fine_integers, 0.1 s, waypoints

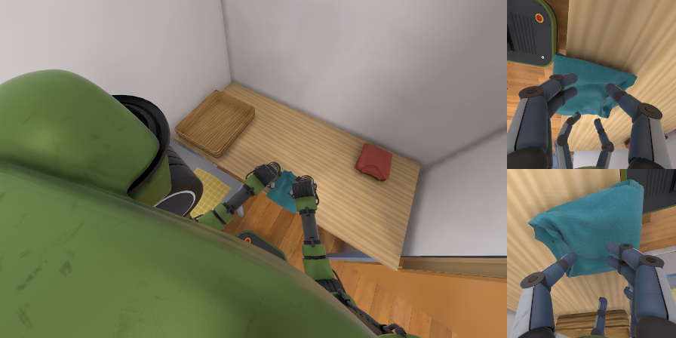R 468 21 91, 6 17 -98, -98 20 -3, 40, tips 0 -29 145, 12 28 146, -12 28 146. L 447 137 104, 13 -14 -98, 98 17 10, 40, tips 0 29 145, 12 -28 147, -12 -28 146. Base. Camera 85 35 944, 38 25 -89, 55 -84 0
46753,2062,9074,-18961,23070,1348,4003,0,-2920,14542,1152,2772,14649,-1151,2814,14642,44709,13684,10379,19124,22453,-398,3985,0,2899,14541,1151,-2807,14663,-1151,-2786,14650,0,0,0

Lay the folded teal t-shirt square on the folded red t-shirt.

42811,953,9695,-18673,21548,-670,4001,0,-2925,14537,1152,2783,14644,-1151,2825,14636,41564,12828,10115,18698,21164,1301,3987,0,2903,14537,1152,-2817,14657,-1151,-2838,14641,35,3,0
